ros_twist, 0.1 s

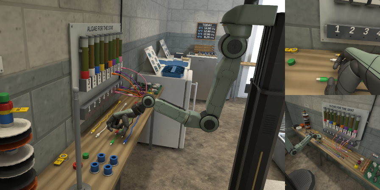R 626 116 797, 17 46 -87, 95 -30 3, 18, tips 22 31 128, 23 82 131, 8 53 89, -14 48 80. Camera 252 1183 1400, 20 -93 -31, -97 -23 5

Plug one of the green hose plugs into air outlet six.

twist: {linear: {x: 0.013, y: 0.067, z: -0.024}, angular: {x: 0.06, y: 0.03, z: 0.54}}
gripper: {position: 0.018}
thumb: {thumb_x: 0.000, thumb_y: 0.000, thumb_z: 0.000}
index: {index_x: 0.000, index_y: 0.000, index_z: 0.000}
middle: {middle_x: 0.000, middle_y: 0.000, middle_z: 0.000}
ring: {ring_x: 0.000, ring_y: 0.000, ring_z: 0.000}
